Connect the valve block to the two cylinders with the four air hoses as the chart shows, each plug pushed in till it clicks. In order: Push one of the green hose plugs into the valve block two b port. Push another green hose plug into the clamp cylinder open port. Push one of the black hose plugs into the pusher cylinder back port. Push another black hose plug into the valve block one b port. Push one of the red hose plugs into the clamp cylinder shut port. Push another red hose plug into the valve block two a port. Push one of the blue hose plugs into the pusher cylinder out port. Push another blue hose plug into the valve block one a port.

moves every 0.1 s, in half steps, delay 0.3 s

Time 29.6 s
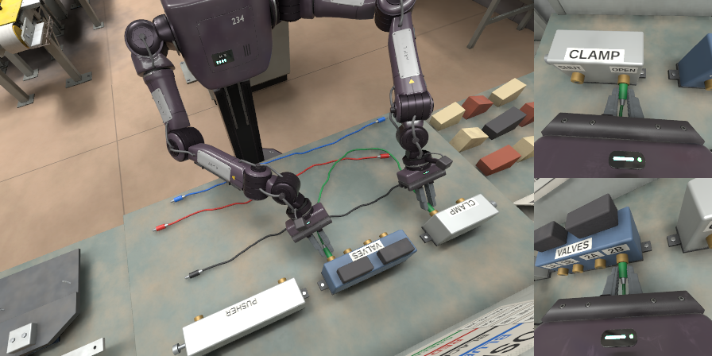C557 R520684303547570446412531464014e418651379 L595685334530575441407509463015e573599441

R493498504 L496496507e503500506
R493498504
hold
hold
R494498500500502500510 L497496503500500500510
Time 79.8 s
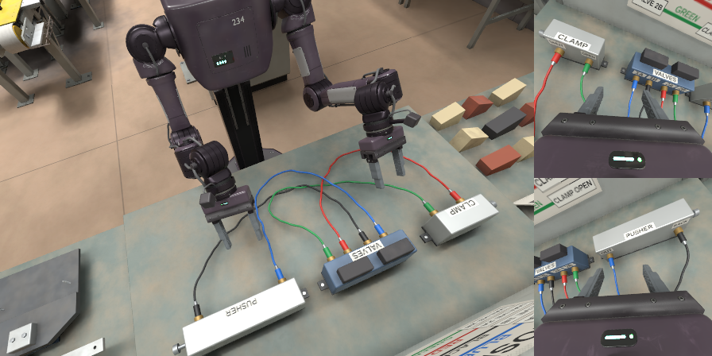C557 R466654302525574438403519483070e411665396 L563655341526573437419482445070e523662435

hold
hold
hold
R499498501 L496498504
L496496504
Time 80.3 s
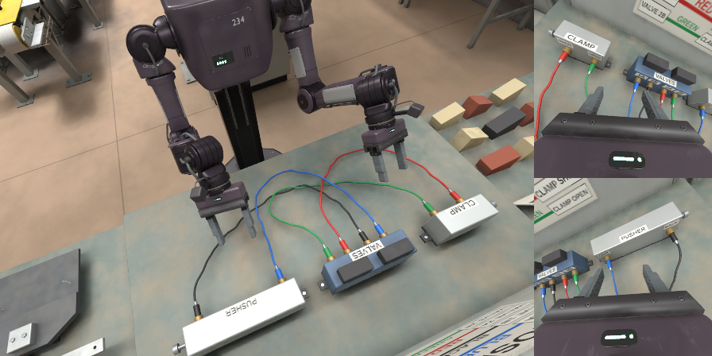C557 R464652302524573436403520487070e410666396 L565653343527573437421480442070e520662434

hold
hold
L500498503
hold
hold
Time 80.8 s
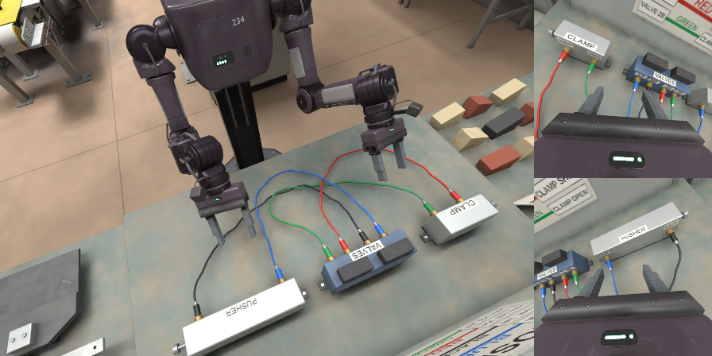C557 R464652302524573436403520487070e410666396 L564652343527573437421480442070e519662434

hold
hold
hold
hold
hold
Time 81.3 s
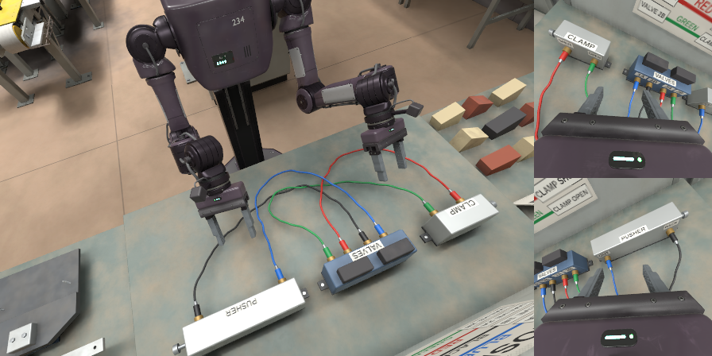C557 R464652302524573436403520487070e410666396 L564652343527573437421480442070e519662434

hold
hold
hold
hold
hold
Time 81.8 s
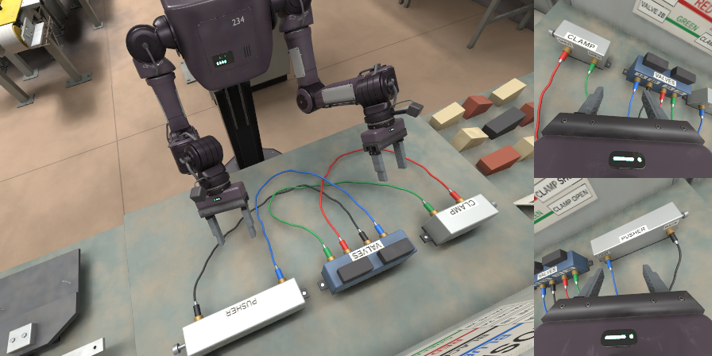C557 R464652302524573436403520487070e410666396 L564652343527573437421480442070e519662434

done
